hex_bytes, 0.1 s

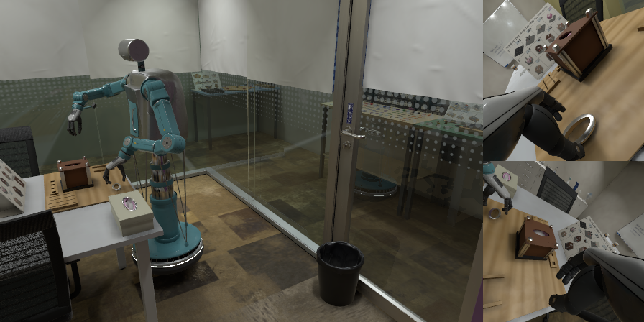R -1002 525 2022, 0 100 0, -27 0 -96, 30, tips 15 25 124, 24 69 126, 7 70 125. L -685 711 1711, 0 100 0, 92 0 40, 62, tips 16 -7 125, 18 -92 128, 4 -76 123. Base. Camera 1517, -1 34 94, 100 2 0

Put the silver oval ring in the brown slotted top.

800800800800800800AF48008008008008008008008008008008008008008008000008048107F88008008008048327FF800800800
